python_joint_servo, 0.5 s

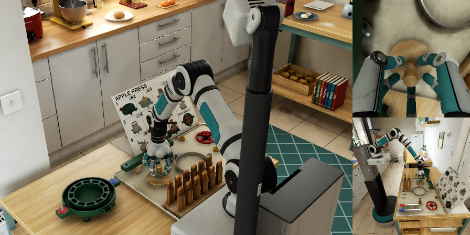R joints 18 57 85 0 38 -162, 628 -185 64, 0 0 -100, -81 59 0, 48, tips 0 -32 146, 31 -10 146, 19 26 147, -18 26 147, -30 -10 147. Torso joints 864. Base. Camera -493 864 1251, 60 -61 -52, -72 -70 0
arm.servo_j([0.315, 0.988, 1.492, -0.002, 0.662, -2.824])
arm.gripper.move(0.048)
arm.move_thumb(0.000, -0.032, 0.146)
arm.move_index(0.031, -0.010, 0.146)
arm.move_middle(0.019, 0.026, 0.147)
arm.move_ring(-0.018, 0.026, 0.147)
arm.move_little(-0.030, -0.010, 0.147)
torso.move(0.864)
base.move(0.000, 0.000, 0.000)

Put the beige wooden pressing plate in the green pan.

arm.servo_j([0.315, 0.987, 1.494, -0.002, 0.660, -2.824])
arm.gripper.move(0.039)
arm.move_thumb(0.000, -0.028, 0.146)
arm.move_index(0.027, -0.009, 0.146)
arm.move_middle(0.016, 0.022, 0.147)
arm.move_ring(-0.015, 0.022, 0.147)
arm.move_little(-0.025, -0.008, 0.147)
